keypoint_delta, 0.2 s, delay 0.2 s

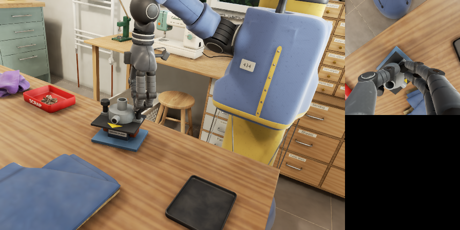R -62 343 716, 0 100 0, 45 0 -89, 10, tips 0 -18 177, 15 15 178, -15 15 178. Camera 1285, 5 46 88, 99 -11 0

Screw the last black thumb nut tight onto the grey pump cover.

R501503500520499492482499508t500502499i500500500m500497499
